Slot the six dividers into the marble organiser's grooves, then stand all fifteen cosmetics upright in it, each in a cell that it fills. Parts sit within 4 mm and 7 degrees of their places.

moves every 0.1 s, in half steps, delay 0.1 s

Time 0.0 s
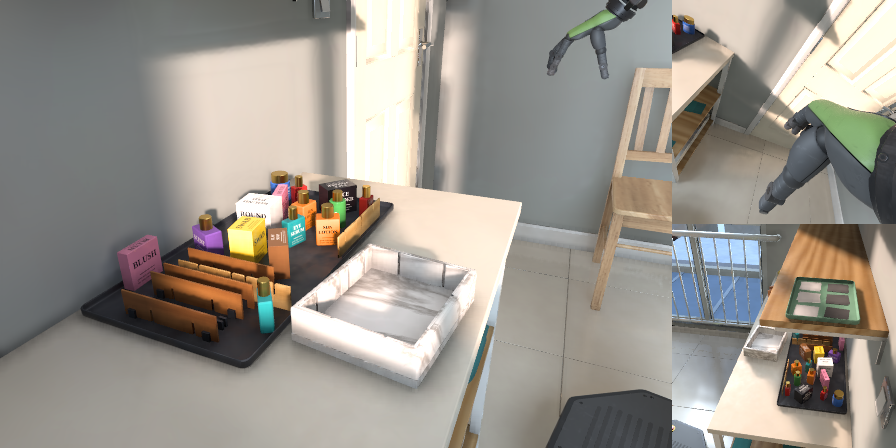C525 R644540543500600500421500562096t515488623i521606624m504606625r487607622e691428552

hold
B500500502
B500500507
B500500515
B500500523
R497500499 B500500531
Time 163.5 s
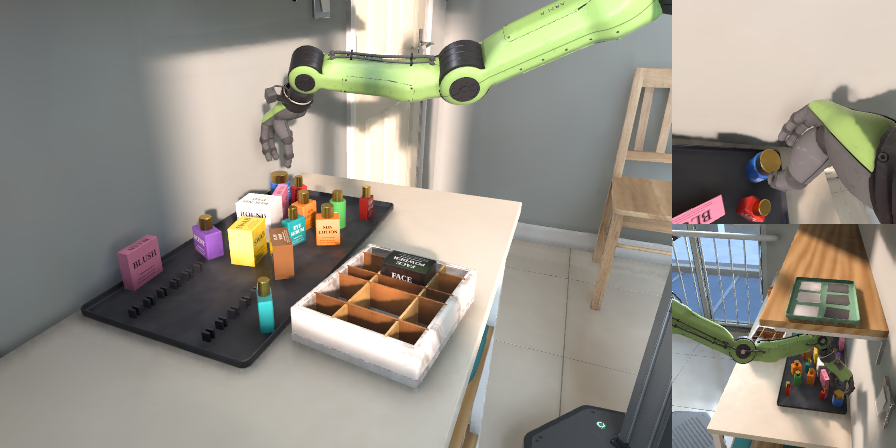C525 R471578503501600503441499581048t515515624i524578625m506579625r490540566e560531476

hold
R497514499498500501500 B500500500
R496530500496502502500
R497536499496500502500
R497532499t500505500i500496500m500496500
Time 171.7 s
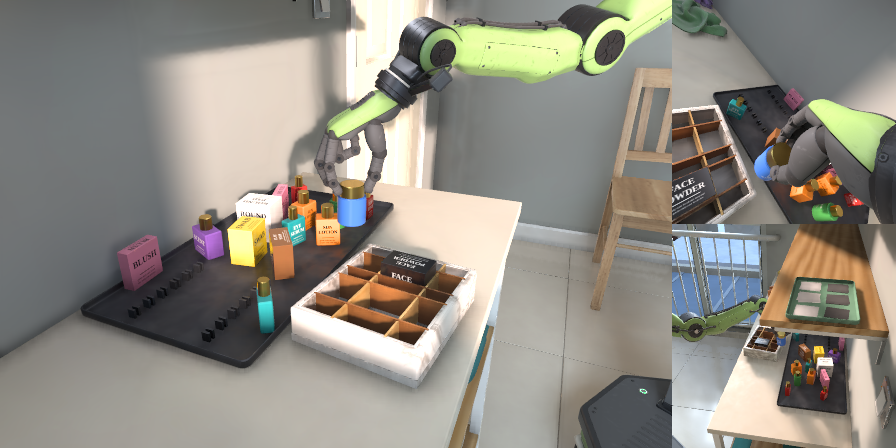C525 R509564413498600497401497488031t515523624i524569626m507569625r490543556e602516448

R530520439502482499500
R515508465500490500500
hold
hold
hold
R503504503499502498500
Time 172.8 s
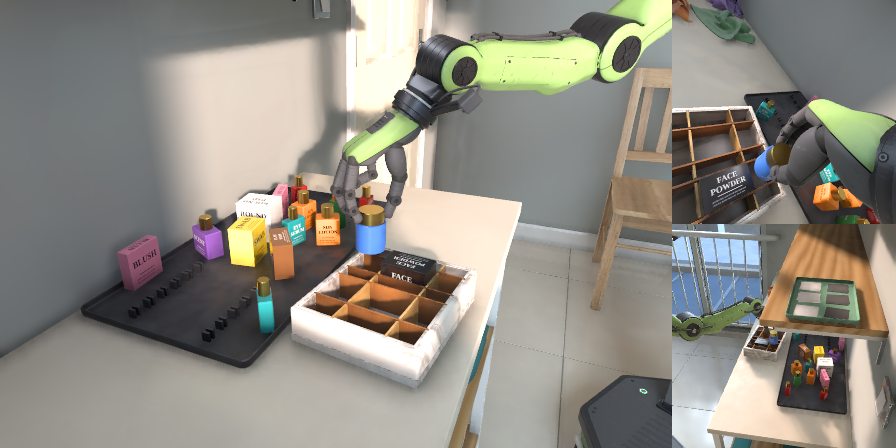C525 R514569406499600497402498481031t515523624i524569626m507569625r490543556e605518445

R500524500
R500518500
R502512499
R501508497500498500500
R499510498
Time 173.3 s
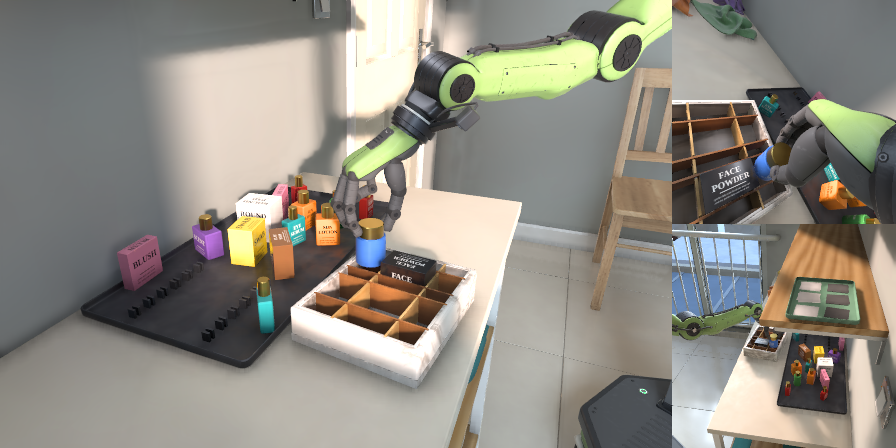C525 R514574406499600496402498481031t515523624i524569626m507569625r490543556e604517444

R500510500
hold
hold
hold
hold
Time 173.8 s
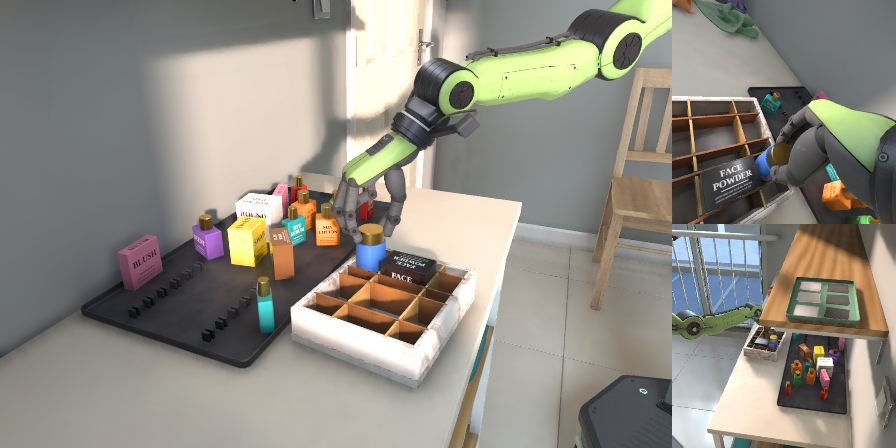C525 R514576406499600497402499480031t515523624i524569626m507569625r490543556e604517444

R500510500
R500522500498500501500
R500528500
R500526500
R500522500500498500500
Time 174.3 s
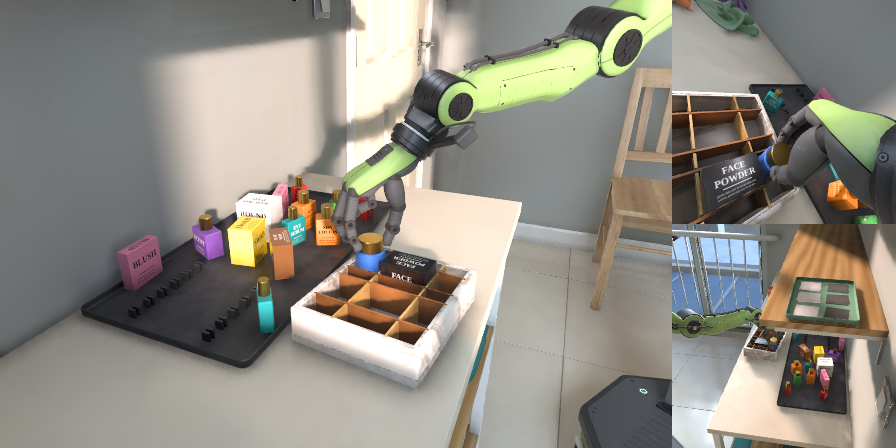C525 R514581406499600496402498480031t515523624i524569626m507569625r490543556e603515443

R500518500
R498514501500498500500
R500508500e477444482
R500502500500498500500e482456488
Re493482494
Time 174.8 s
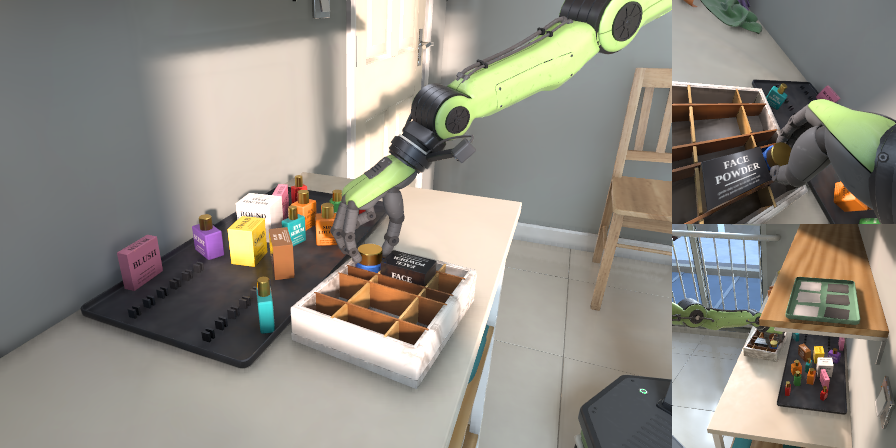C525 R514584406499600496402498478031t515523624i524569626m507569625r490543556e599505440

hold
hold
hold
hold
Rt500505499i500496499m499497499e506518504
R502498499t500501500i500499500m500499500e513536510
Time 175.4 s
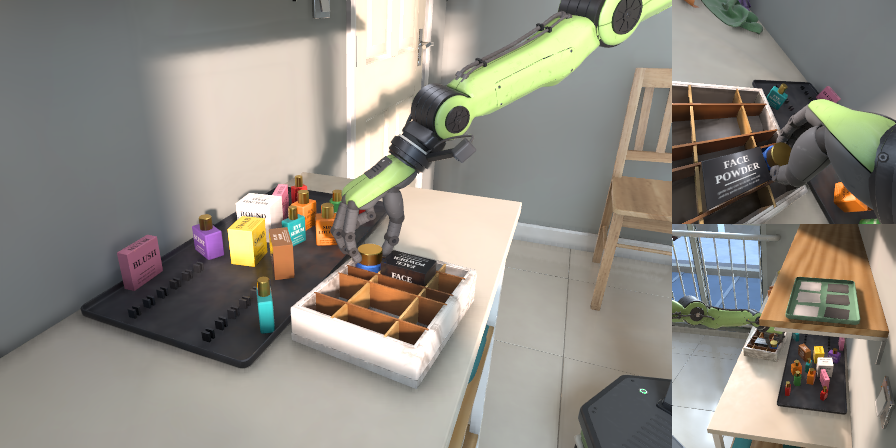C525 R514584406499600496402498478031t515523624i524569626m506569625r490543556e599505440

R502496499t500499500i500502500m500502500e516540511
R502496499500500500500t500498500i500503500m501503500e510524507
R500494500i500503500e506514504
R500492500e506514504
R500486500500500500500r500500501e508520508
